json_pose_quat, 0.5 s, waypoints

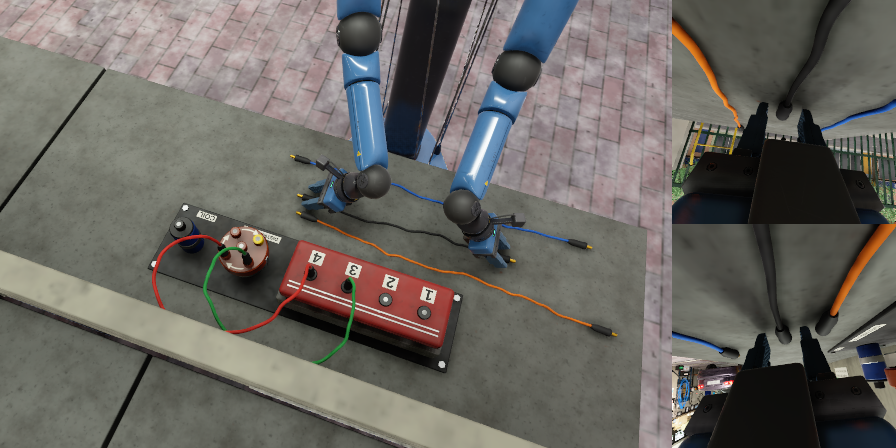R 493 -173 24, -2 -67 -74, 100 -2 -1, 40. L 500 321 24, 1 67 -74, -100 1 0, 40. Base. Camera 979 15 1007, -40 -10 -91, -30 95 3
{"right": {"position": [0.493, -0.173, 0.024], "rotation": [0.250, 0.666, 0.654, -0.258], "gripper": 0.040}, "left": {"position": [0.500, 0.321, 0.024], "rotation": [0.256, -0.656, 0.664, 0.252], "gripper": 0.040}, "base": [0.000, 0.000, 0.000]}

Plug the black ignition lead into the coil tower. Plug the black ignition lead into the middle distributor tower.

{"right": {"position": [0.492, -0.175, 0.020], "rotation": [0.250, 0.666, 0.655, -0.257], "gripper": 0.000}, "left": {"position": [0.501, 0.324, 0.020], "rotation": [0.257, -0.657, 0.662, 0.252], "gripper": 0.000}}
